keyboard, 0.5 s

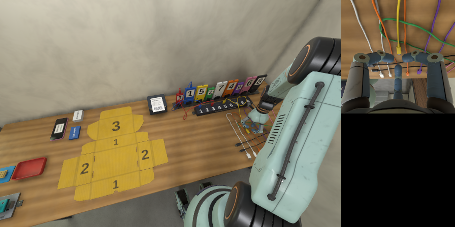R 478 687 378, 3 98 -18, 94 -8 -32, 21, tips 0 -18 133, 16 9 132, -16 9 132. Base. Camera 1509, 0 82 58, 100 0 0

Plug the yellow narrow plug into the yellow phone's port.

> d1 f11 w1 q1 x4 thumb 0 3 -2 index -3 -1 -2 middle 3 -2 -2
